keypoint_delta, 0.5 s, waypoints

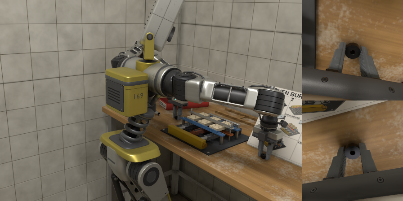R 501 588 1174, 0 100 0, 61 0 -79, 26. L 166 587 1614, 0 100 0, -61 0 79, 27. Base. Camera 602, 1 29 96, 100 -3 0

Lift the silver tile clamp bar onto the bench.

R500505500491500511508500489 L499506500495500510511499489 B500500500
